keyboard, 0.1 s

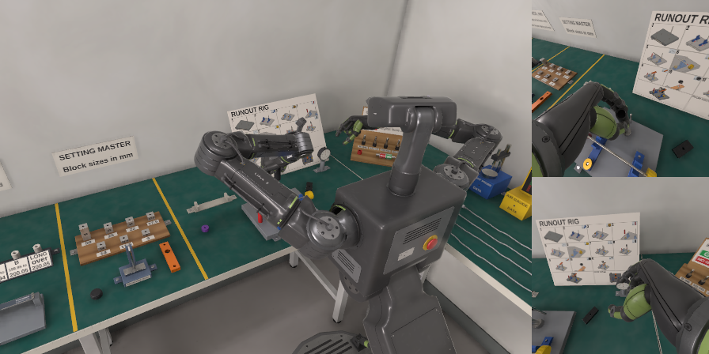R 307 680 1260, -63 76 -15, -24 0 97, 33, tips 15 14 124, 15 80 126, 6 43 74, -10 40 66, -21 39 59. L 54 711 1084, 19 87 46, 96 -6 -27, 16, tips 14 -29 124, 24 -58 125, 6 -61 125, -10 -43 56, -22 -41 51. Base. Camera 882, 1 57 82, 100 -2 0

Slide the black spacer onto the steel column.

L> x15
